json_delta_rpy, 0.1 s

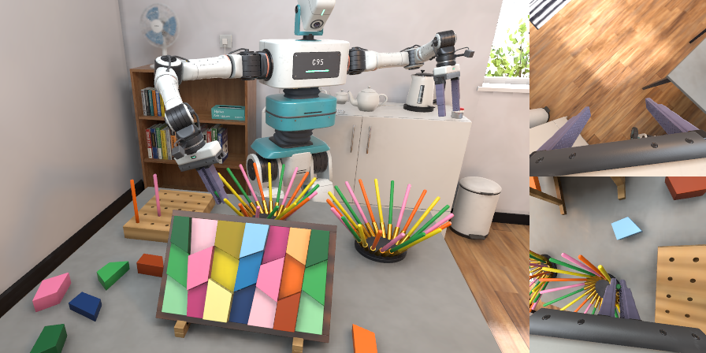R 444 -481 122, 14 37 -92, -68 -63 -36, 9. L 387 451 291, 24 9 -97, 34 -94 0, 128. Base. Camera 1362 -763 598, -84 38 -39, 41 91 1

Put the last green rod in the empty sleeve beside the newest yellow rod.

{"right": {"position": {"x": 0.2, "y": 0.5, "z": 0.0}, "rotation": {"roll": -0.2, "pitch": 0.0, "yaw": 0.0}, "grip": 0.22}}
